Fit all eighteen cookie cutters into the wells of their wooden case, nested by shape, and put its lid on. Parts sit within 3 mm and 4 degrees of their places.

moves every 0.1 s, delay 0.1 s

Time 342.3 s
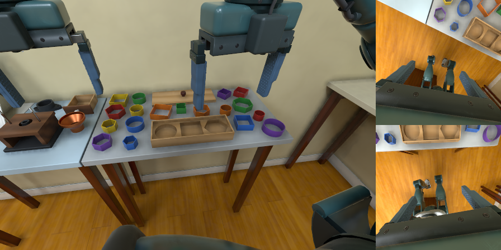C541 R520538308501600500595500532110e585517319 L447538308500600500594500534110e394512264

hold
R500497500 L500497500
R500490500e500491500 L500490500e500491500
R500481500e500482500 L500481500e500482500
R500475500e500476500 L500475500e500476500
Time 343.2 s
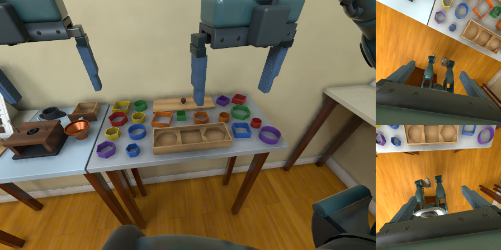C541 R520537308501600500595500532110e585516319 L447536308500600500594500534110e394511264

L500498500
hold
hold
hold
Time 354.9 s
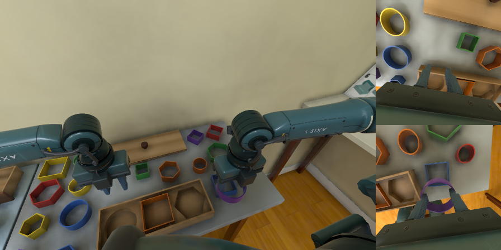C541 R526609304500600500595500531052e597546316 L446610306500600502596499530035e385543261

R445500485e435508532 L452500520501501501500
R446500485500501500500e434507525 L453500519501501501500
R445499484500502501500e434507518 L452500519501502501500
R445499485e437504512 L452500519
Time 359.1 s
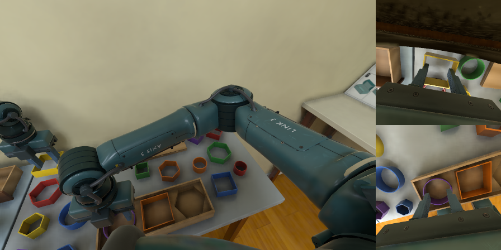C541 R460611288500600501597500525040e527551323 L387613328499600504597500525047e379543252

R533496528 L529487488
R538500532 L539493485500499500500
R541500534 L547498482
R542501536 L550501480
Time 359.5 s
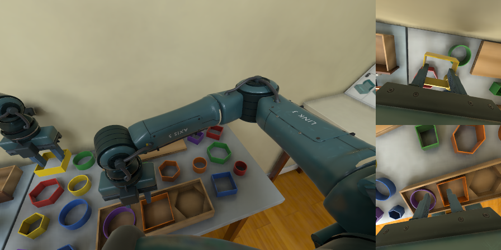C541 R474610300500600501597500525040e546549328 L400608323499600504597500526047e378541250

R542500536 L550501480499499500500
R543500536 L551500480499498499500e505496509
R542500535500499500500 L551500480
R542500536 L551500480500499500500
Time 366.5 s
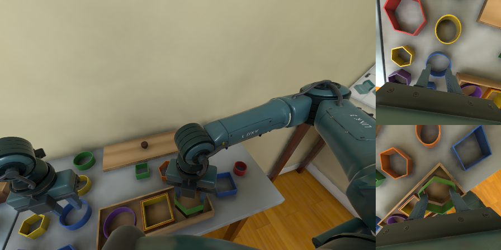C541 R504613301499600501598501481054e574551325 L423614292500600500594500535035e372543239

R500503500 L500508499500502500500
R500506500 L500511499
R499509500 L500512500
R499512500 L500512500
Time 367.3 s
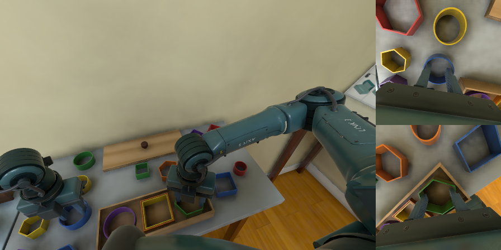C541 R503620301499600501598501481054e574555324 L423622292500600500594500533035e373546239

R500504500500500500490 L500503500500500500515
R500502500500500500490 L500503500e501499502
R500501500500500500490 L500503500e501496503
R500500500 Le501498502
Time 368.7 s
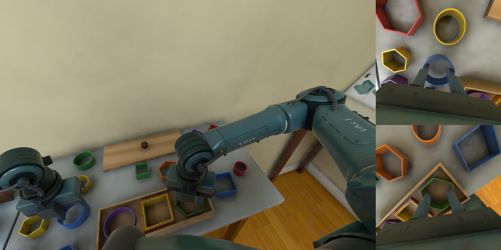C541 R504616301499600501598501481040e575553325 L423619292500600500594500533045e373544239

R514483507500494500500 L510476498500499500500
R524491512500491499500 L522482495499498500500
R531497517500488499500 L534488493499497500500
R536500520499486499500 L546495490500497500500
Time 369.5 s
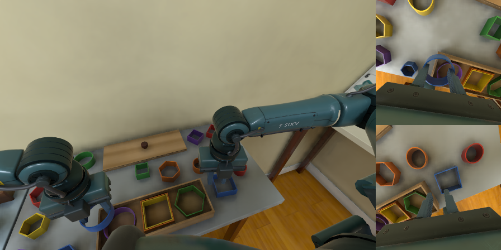C541 R526611313500600500599500511028e601546312 L450609287500600500592500539045e383542259

R513509508500495499500 L519505496
R506508503501498499500 L509506498
R502506501 L503506500
R500503500 L500504500
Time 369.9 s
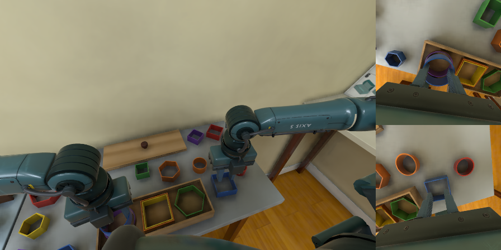C541 R531614315500600500598500518028e604547310 L457611285499600500591501541045e387544264

R499501500500500500500 L500503500
R499500500
R500500500
hold
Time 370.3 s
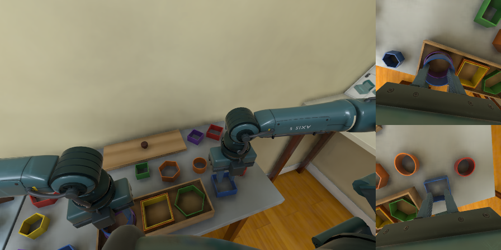C541 R531614316500600500598500518028e604547310 L457612285500600500591500541045e387545263

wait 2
R500504500500499500500 L499501500
R500507500 L499503500500500499500
R500510500500499500500 L500506500
R500512500e499502501 L500508500
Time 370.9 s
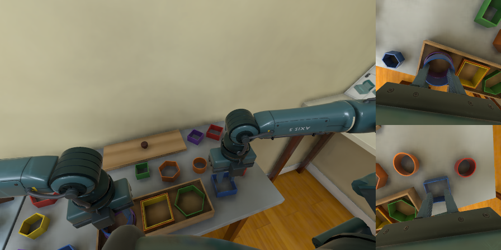C541 R531616316500600500598500519028e604548310 L457613285501600500591500541045e386545263

R500513500e497501502 L500512500
R500512500 L500515500
R500510500 L501514500
R500507500 L501511500
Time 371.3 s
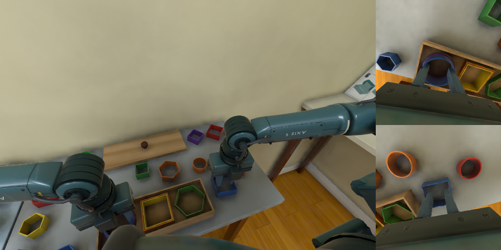C541 R531621316500600500598500520028e603549311 L457618285501600500591500541045e387548263

R500504500 L500507500
R500503500500500500516 L500504499500499500490
R500503500 L500501500500499500490
R500503500 L500500500500500500490
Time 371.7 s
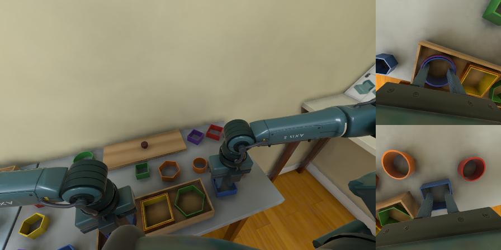C541 R531623316500600500598500520037e603549311 L457621285501600500591500542037e387550263

hold
hold
hold
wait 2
R500498500 L500495500
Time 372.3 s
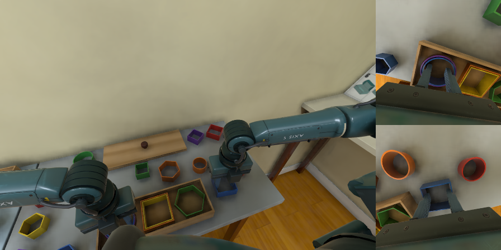C541 R531623316500600500598500520040e603549311 L457621285501600500591500541032e387550263

R500492500 L500489500
R500483500 L499481500
R500477499 L497477501500500500503
R497475498 L491478503500501500500
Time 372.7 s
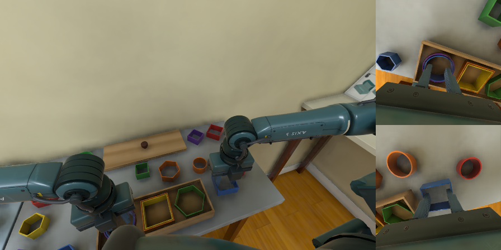C541 R530617315500600500598500520040e604547310 L457614285501600500591499541035e386546263

R492477496500499500500 L483484506
R481482492500498500500 L472491510500501500500
R470489487500498500500 L462497513500502500500
R460495482499497500500 L455500516
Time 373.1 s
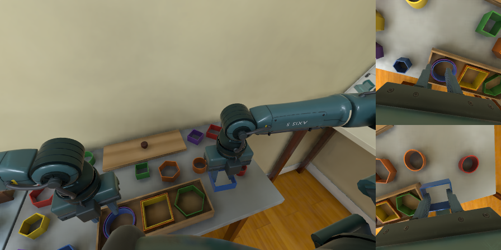C541 R525610313500600500598500521040e601545313 L448609288501600500592499540035e382543258

R454498479499496500500e449503528 L451500517500502500500
R451500479500496500500 L451500518500502500500
R450500478500496500500 L451500517500502501500
R450500478500496500500 L450500518500502501500
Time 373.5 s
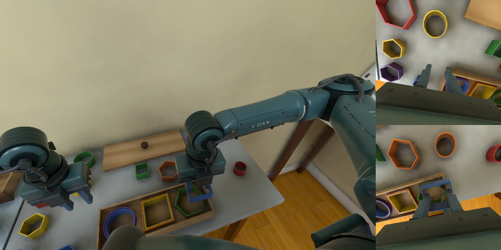C541 R503610304500600500596500527040e574548326 L426610296501600500593499537035e374542243

R452500479500496500500 L451500517500502500500
R457501481500497501500 L451500517500502500500e495496487
R463502483500497501500 L452501517500502501500
R474503489 L457502516500502501500
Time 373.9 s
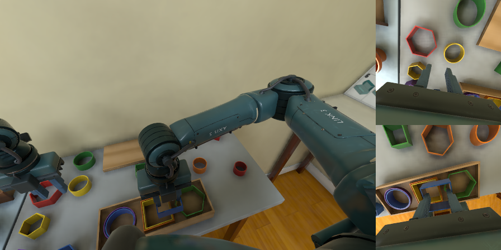C541 R485610296500600500595500531040e552550328 L405610303501600500594500534035e372540237

R484504493 L463504513500502500500
R493505497 L474508509
R498505499 L484509506
R500504500 L494509503
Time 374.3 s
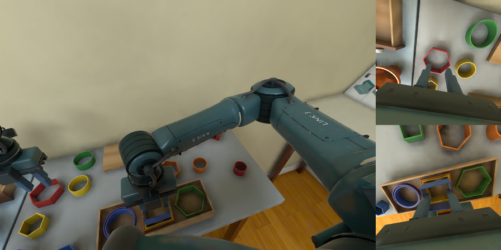C541 R481612294500600500595500532040e547551328 L393612307501600499595499533035e372542237

R500503500500499500500 L498507501
R500502500
hold
hold
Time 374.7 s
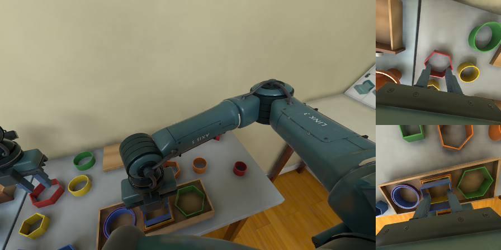C541 R481613294500600500594500533040e547552327 L393614307500600499595500533035e372542237

hold
R500502500 L500504500501501500500
R500504500 L500508500
R499506500 L500511499500501501500
R499508500 L500512500
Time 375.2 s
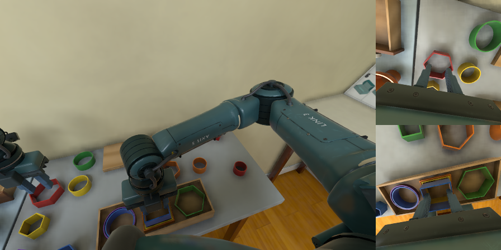C541 R481614294500600500594500533040e547553327 L393617307500600500595500532035e372543237

R500512500 L500513500500500500500
R500514500 L500512500
R499514500 L500510500
R499511500 L500507500
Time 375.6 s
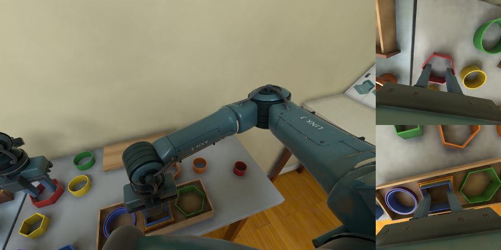C541 R481620294500600500594500533040e547556327 L393622307500600500595500531035e372545238

R500507500 L500505500
R500503500500500501490 L500503500500500500516
R500501500500500501490 L500502500
R500501500500500500490 L501502500
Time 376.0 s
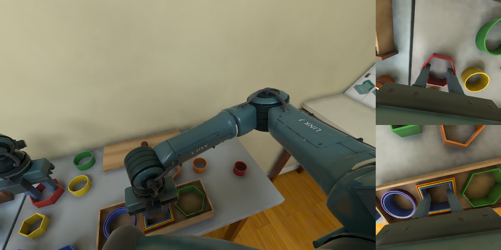C541 R481621294499600500594501533031e547557327 L393623307500600500595500532046e372546238

R500500500500500500497
R500500500
L500502500
hold
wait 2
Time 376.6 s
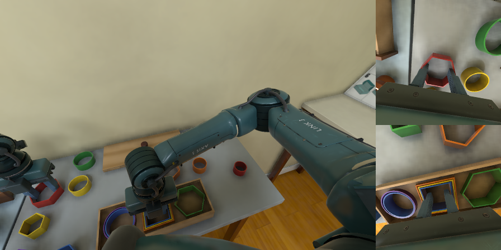C541 R481622294499600501594501533028e547557327 L393623307500600500595500531047e372546238

R500495500 L500498500
R500489500 L500492500
R500481501 L500483500
R502476502500501500492 L501477500
R506478508500502500500 L504475500
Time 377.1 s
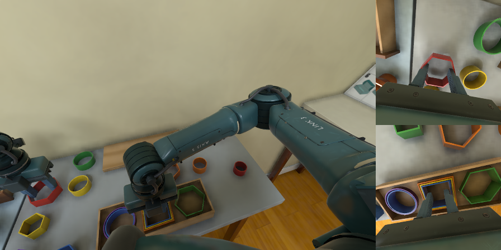C541 R481616294499600501594501533028e548553327 L393619307500600500595500532047e372544237

R510484516500504500500 L509476499
R517491528500507499500 L520481498e500489503
R522497537500510499500 L531488498
R527500544500512500500 L543495497
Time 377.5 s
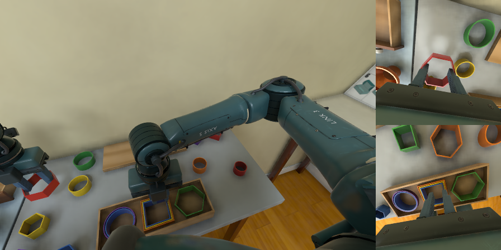C541 R486610302500600501597500525020e558549328 L399610307500600500595500532047e372540238

R529500547500513500500 L550498497
R530500548500513500500e538492494 L553500496
R529500548500513500500 L554500496
R528500547500513500500 L554501496
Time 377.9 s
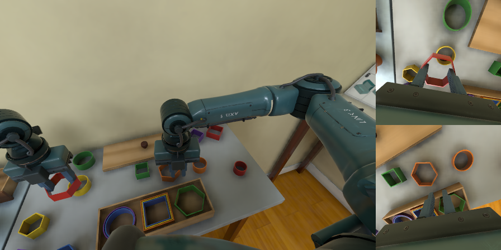C541 R498610322500600500600500507020e574547326 L419609305500600500595500532047e376540247

R529500547500513500500 L553501496
R530500548500513500500 L554500496
R529500548500512500500 L553499497
R529500548500513500500 L554500497
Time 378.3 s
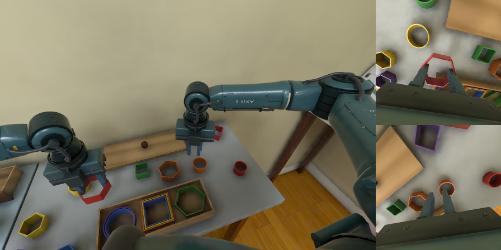C541 R510610341500600500599500489020e583546323 L441609304500600500595500532047e384541261

R529500548500513500500 L554500496
R529500547501513500500 L553500496e533501532
R528500546501512500500 L553500496500499499500e537501531
R525502542501511500500 L553500496e539501529
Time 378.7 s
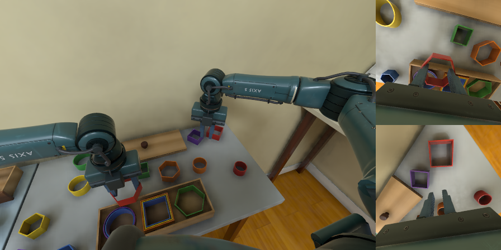C541 R522611361500600500596500470020e585546322 L464610303500600500595500532047e398543274

R521506535500509500500 L553500496
R515508525500507499500 L553499497
R510510516500505499500 L553500496
R504509507 L547501497
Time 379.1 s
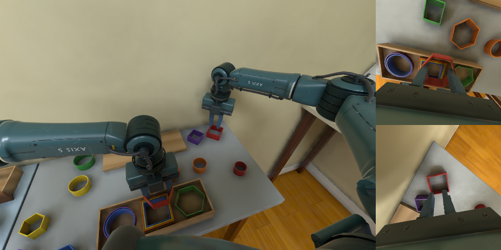C541 R530613374500600499591500459020e583547323 L486609302500600500595500533047e416544285

R501506502501500500500 L540502497
L528503498
L517505498
L507506500
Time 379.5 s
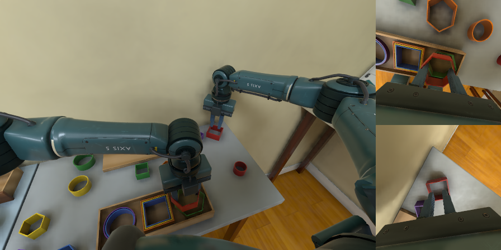C541 R531615375500600500591500459020e583548323 L501610301500600500595500533047e428546289

L502505500500500500500
L500504501
hold
R500501500 L500501500
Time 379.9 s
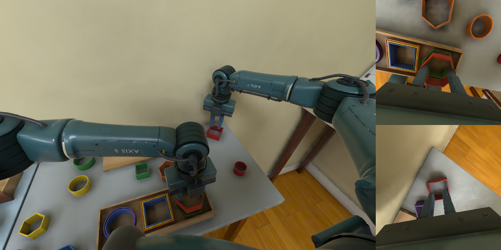C541 R531615375500600500591500459020e583548323 L502612301500600500595500533047e429546289

hold
L500501500
hold
hold
